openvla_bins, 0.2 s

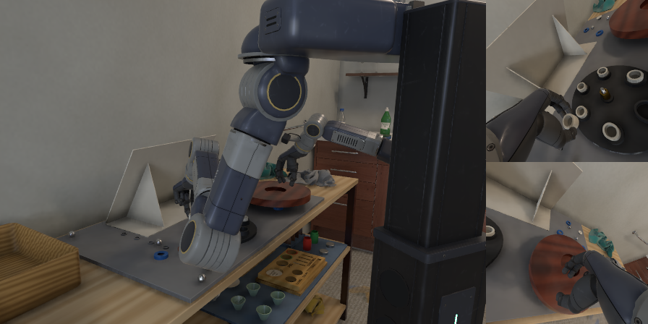R 156 67 1266, -2 98 20, -55 -18 82, 37, tips 15 21 124, 24 73 125, 6 73 125, -10 40 66, -21 39 59. L -143 153 1038, -2 98 21, 48 19 -86, 24, tips 16 -27 124, 24 -66 125, 6 -66 125, -10 -43 56, -22 -42 51. Base. Camera 455, 1 -98 -20

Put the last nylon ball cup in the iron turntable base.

128 128 128 128 128 128 98 128 128 128 128 128 128 128 128 128 128 128 128 128 128 128 172 127 137 128 128 128 24 128 128 128 128 128 128 128 128 128 128 128 128 128 128 128 128 128 128
